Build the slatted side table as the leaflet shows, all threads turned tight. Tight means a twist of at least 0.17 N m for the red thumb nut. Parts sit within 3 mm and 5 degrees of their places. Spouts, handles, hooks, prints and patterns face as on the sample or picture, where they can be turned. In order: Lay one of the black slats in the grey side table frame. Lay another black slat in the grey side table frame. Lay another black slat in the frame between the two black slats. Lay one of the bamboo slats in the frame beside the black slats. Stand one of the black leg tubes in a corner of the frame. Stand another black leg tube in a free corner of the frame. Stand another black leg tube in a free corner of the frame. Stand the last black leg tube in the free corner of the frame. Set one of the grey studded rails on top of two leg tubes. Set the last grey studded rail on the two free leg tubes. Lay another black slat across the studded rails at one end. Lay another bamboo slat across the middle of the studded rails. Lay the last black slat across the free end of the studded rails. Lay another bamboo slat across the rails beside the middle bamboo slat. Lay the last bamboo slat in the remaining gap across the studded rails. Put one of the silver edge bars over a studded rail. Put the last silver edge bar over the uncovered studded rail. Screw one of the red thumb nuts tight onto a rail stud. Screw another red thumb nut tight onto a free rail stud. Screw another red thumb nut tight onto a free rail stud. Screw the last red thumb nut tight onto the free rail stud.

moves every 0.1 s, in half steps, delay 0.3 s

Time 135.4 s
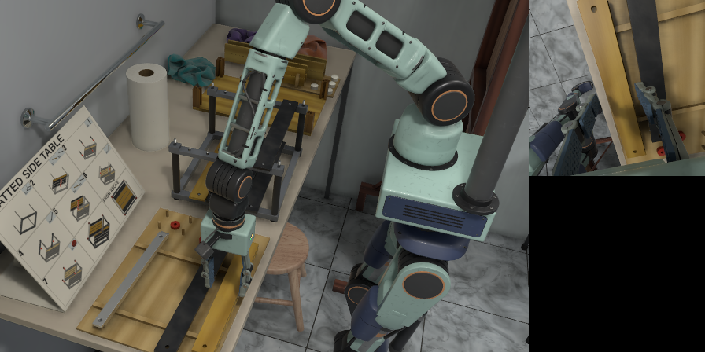C539 R497738457500600500404500529062e527594493

R500518500
R500528500
R500534500
R500530500
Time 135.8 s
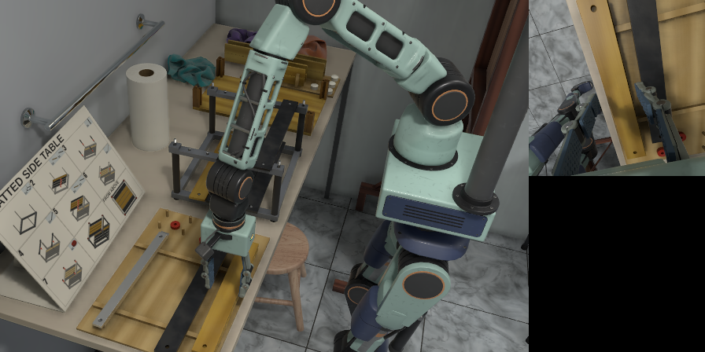C539 R497739457500600500404500529062e527594493

R500520500
hold
R500502500
hold
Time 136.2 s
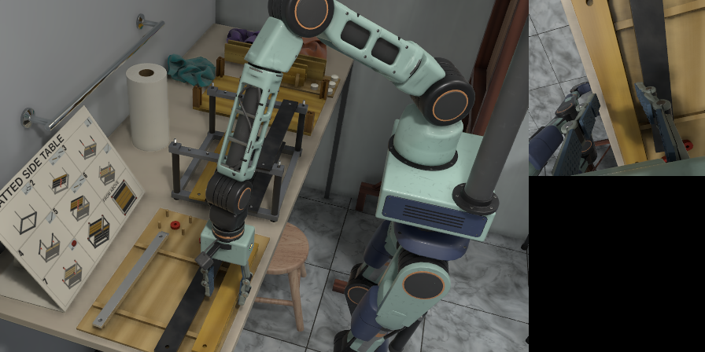C539 R497746457500600501404500529062e525599490

hold
R500500500500500500477
hold
hold
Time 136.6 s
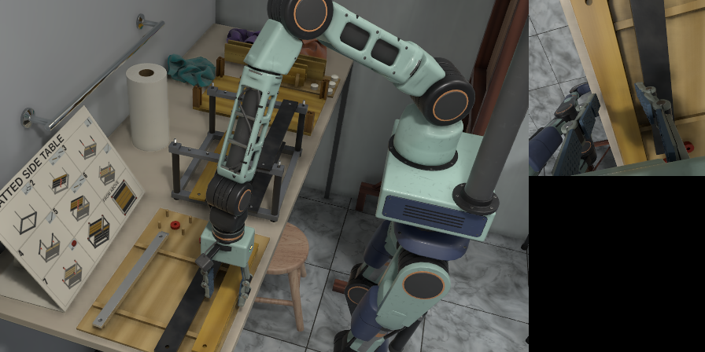C539 R497746457500600500404500529062e524600490

hold
hold
hold
R500500500500500500493
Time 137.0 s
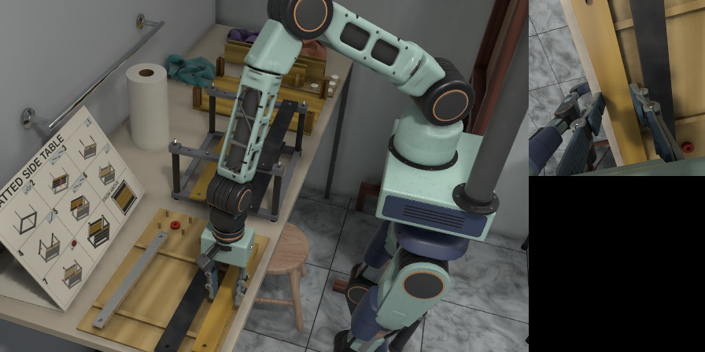C539 R497746457500600500404500529043e524600490

R500500500500500500504
hold
hold
hold
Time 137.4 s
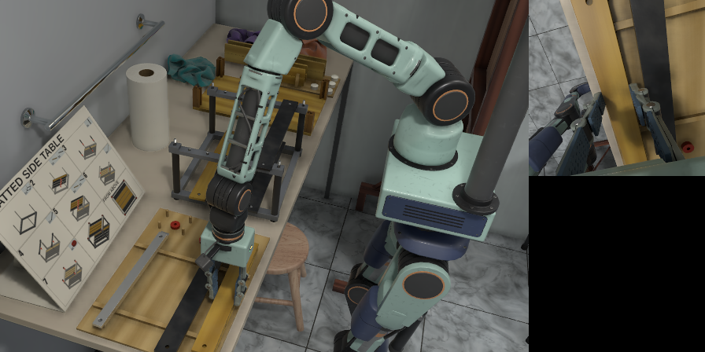C539 R497746457500600500404500529043e524600490

hold
R500490500
R500476500
R500454500
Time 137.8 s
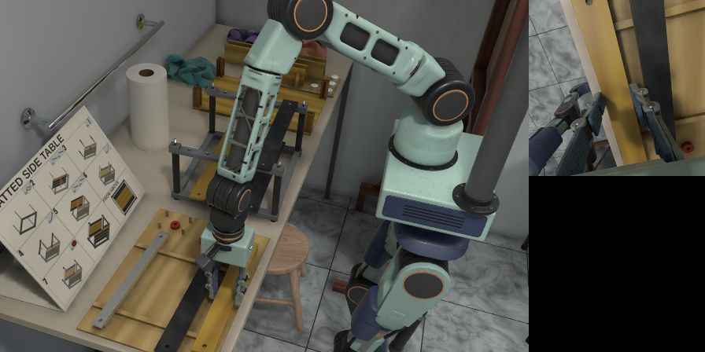C539 R497746457500600500404500529043e524600490

R501432502e522456533
R500414509e533446544
R500402518
R503402535
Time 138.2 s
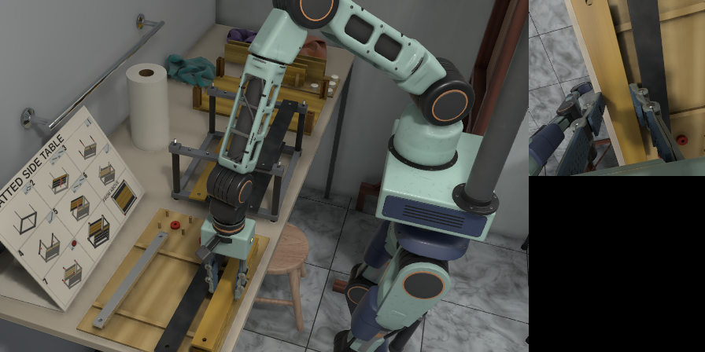C539 R497739457499600500404499529043e526596492

R503412553
R503426573
R503442587
R504462597
